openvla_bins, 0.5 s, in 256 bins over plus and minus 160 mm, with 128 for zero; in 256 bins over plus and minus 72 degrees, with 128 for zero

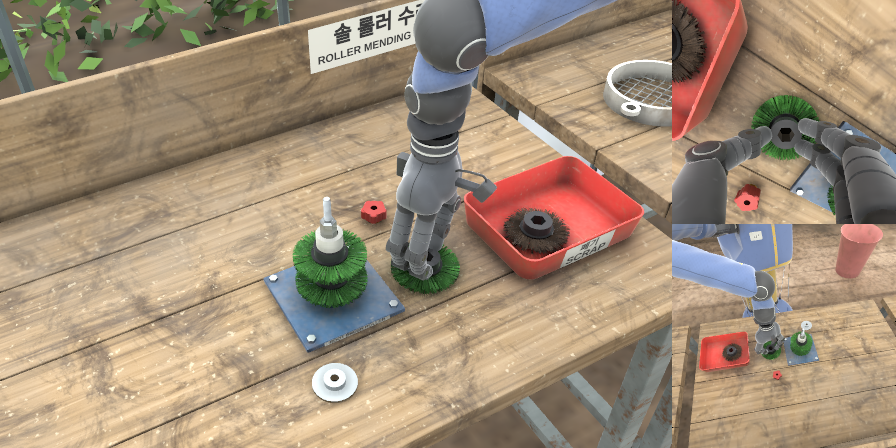R 129 38 1015, 3 74 67, -57 57 -60, 31, tips 0 -27 176, 15 28 178, -15 26 178. Base. Camera 746, -4 -74 -67

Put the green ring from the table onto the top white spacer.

126 100 102 128 128 128 28 128 128 128 128 128 128 128 128 128 128 128 128
